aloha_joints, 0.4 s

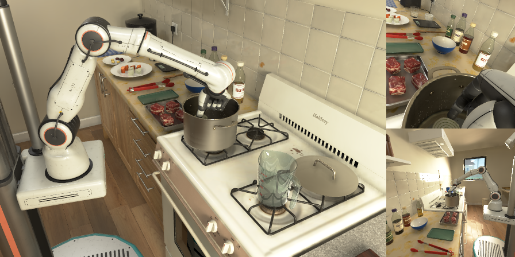R joints 10 21 94 19 85 -102, 594 75 141, -27 17 -95, 54 84 0, 29, tips 22 32 177, 21 101 178, 9 63 92, -14 60 82, -31 59 74. Torso joints 536. Base. Camera 256 -1072 793, 22 83 -51, 97 -25 0
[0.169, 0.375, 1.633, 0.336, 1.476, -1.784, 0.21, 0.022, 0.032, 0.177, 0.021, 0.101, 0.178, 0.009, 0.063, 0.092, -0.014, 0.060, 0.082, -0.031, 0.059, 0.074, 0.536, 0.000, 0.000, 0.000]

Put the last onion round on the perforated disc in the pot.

[0.168, 0.426, 1.692, 0.399, 1.369, -1.827, 0.10, 0.021, 0.039, 0.175, 0.022, 0.093, 0.177, 0.009, 0.063, 0.092, -0.014, 0.060, 0.082, -0.031, 0.059, 0.074, 0.536, 0.000, 0.000, 0.000]
